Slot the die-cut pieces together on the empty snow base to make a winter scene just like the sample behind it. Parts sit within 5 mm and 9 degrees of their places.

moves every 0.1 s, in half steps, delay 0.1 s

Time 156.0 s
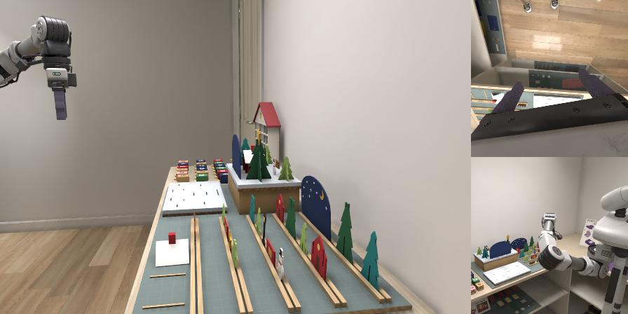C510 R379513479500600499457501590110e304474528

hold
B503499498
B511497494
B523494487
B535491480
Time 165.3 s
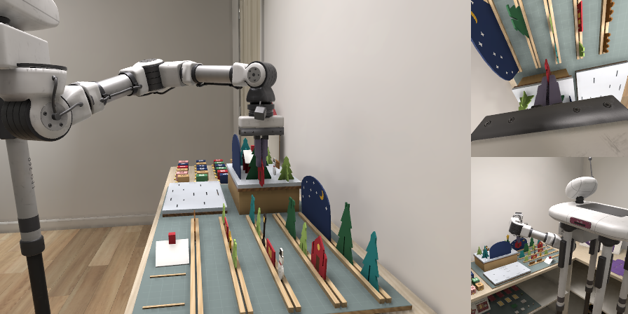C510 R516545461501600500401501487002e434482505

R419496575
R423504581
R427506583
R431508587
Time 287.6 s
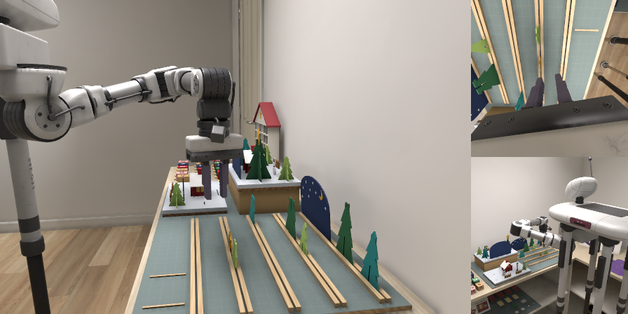C510 R490553414500600500406500466024e450489496

R541530422498530500500
R530544442498518498500e548534450
R516552468
R506546488
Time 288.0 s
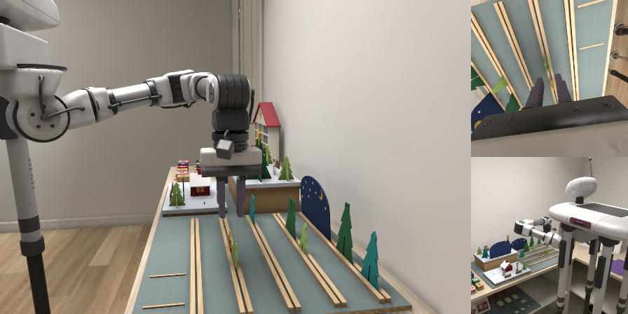C510 R498558399500600500401500487024e463494483

R502532498500500500500
R500520500
R500510500
R500504500
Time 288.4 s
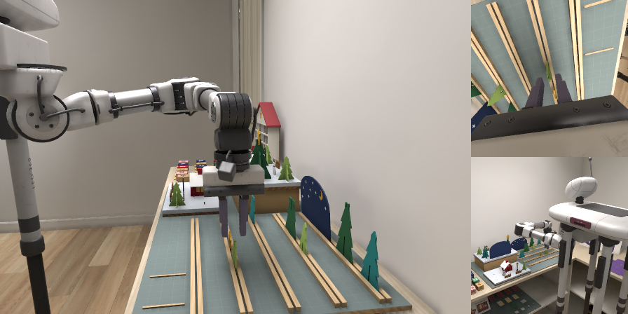C510 R498566398500600500401500487024e465498482

hold
hold
hold
R500512502
R500524504
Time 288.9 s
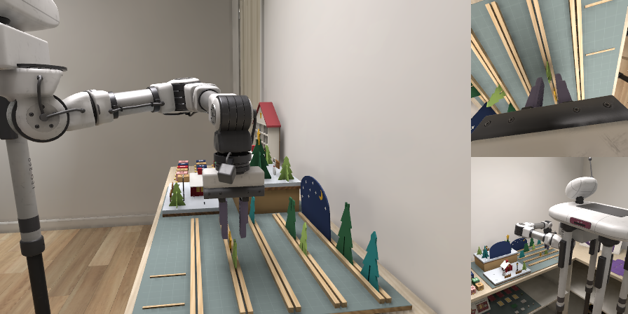C510 R498566398500600500401500487024e465498482

R500536504
R500538500
R500530500
R500516500
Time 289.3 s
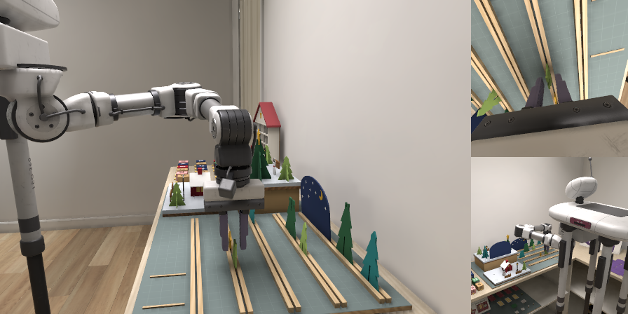C510 R499574398500600500401500487024e465501482

R500506500
hold
hold
R500500500500500500476
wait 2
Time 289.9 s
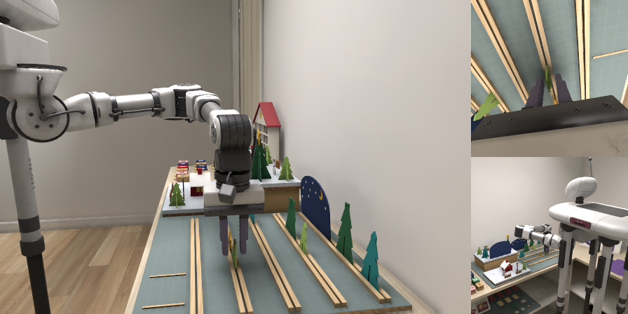C510 R499575398500600500401500487024e465502482

hold
hold
hold
hold
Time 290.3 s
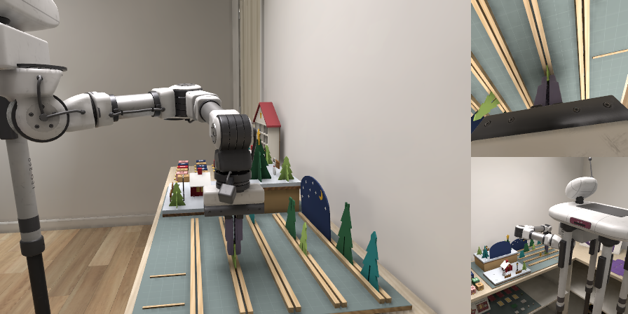C510 R499575398500600500401500487003e465502482

hold
R500484500
R500464504
R494444516
R486434534
R477438562
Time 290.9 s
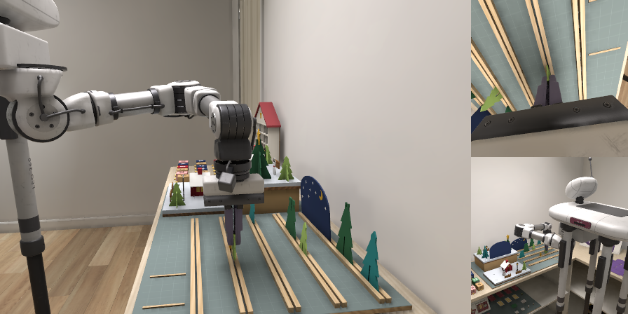C510 R499570399500600500401500487003e464499483

R469450586
R463464600
R461474606
R461484608e403502575
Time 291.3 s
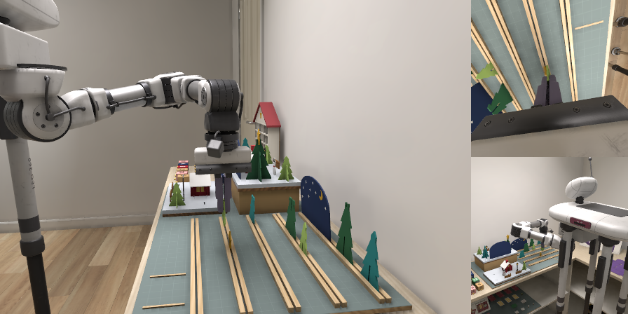C510 R492558415500600499401500487003e451493496

R459488608
R459490608
R459490608
R461490608
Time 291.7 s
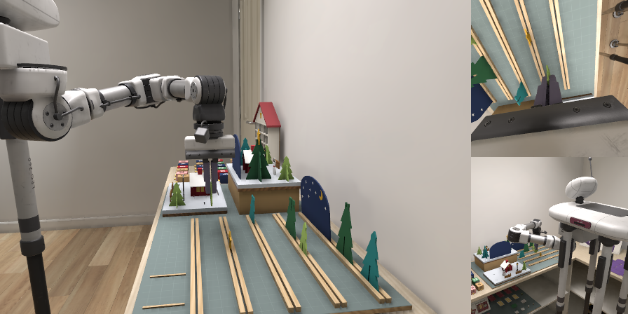C510 R484555437500600499401500487003e430493510

R461492608
R461492608
R461490608
R461490608
